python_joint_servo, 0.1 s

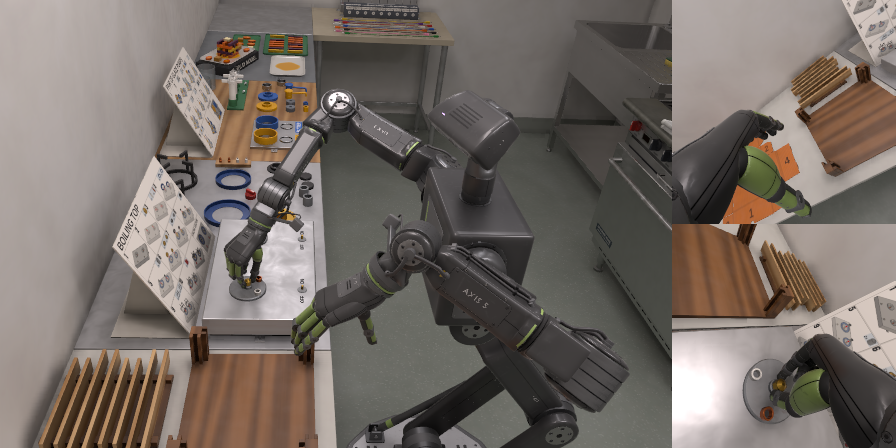R joints 114 35 -130 103 -91 27 -154, 514 -96 91, -1 0 -100, 72 69 -1, 6, tips 15 30 125, 16 59 126, 6 44 74, -10 40 66, -21 39 60. L joints 34 111 3 120 108 -80 30, 333 375 353, 0 0 -100, -100 0 0, 96, tips 15 12 123, 21 -106 124, 4 -106 125, -13 -107 122, -28 -104 102. Torso joints 405. Base. Camera 410 1112 1060, -7 -83 -55, -100 5 5
right.servo_j([1.990, 0.610, -2.268, 1.793, -1.591, 0.469, -2.695])
right.gripper.move(0.006)
right.move_thumb(0.015, 0.030, 0.125)
right.move_index(0.016, 0.059, 0.126)
right.move_middle(0.006, 0.044, 0.074)
right.move_ring(-0.010, 0.040, 0.066)
right.move_little(-0.021, 0.039, 0.060)
left.servo_j([0.601, 1.934, 0.053, 2.097, 1.891, -1.396, 0.517])
left.gripper.move(0.096)
left.move_thumb(0.015, 0.012, 0.123)
left.move_index(0.021, -0.106, 0.124)
left.move_middle(0.004, -0.106, 0.125)
left.move_ring(-0.013, -0.107, 0.122)
left.move_little(-0.028, -0.104, 0.102)
torso.move(0.405)
base.move(0.000, 0.000, 0.000)

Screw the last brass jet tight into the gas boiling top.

right.servo_j([1.989, 0.612, -2.266, 1.792, -1.586, 0.471, -2.706])
right.gripper.move(0.000)
right.move_thumb(0.016, 0.046, 0.120)
right.move_index(0.017, 0.049, 0.122)
right.move_middle(0.006, 0.044, 0.071)
right.move_ring(-0.010, 0.040, 0.063)
right.move_little(-0.021, 0.039, 0.057)
